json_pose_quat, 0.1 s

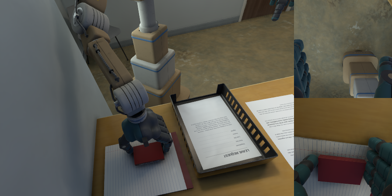R 426 -638 33, 1 0 -100, 62 79 1, 106, tips 0 -69 180, 43 63 183, 14 63 183, -14 63 183, -43 63 183. L 653 241 223, 0 0 -100, 0 -100 0, 156, tips 0 97 180, 43 -93 183, 14 -93 183, -14 -93 183, -43 -93 183. Camera 661 -820 598, -48 48 -73, 80 58 -14
{"right": {"position": [0.426, -0.638, 0.033], "rotation": [0.004, 0.328, 0.945, 0.002], "gripper": 0.106, "thumb": [0.000, -0.069, 0.180], "index": [0.043, 0.063, 0.183], "middle": [0.014, 0.063, 0.183], "ring": [-0.014, 0.063, 0.183], "little": [-0.043, 0.063, 0.183]}, "left": {"position": [0.653, 0.241, 0.223], "rotation": [0.001, -1.000, 0.000, 0.001], "gripper": 0.156, "thumb": [0.000, 0.097, 0.180], "index": [0.043, -0.093, 0.183], "middle": [0.014, -0.093, 0.183], "ring": [-0.014, -0.093, 0.183], "little": [-0.043, -0.093, 0.183]}}

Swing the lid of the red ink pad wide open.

{"right": {"position": [0.427, -0.638, 0.038], "rotation": [0.005, 0.328, 0.945, 0.003], "gripper": 0.105, "thumb": [0.000, -0.068, 0.180]}}
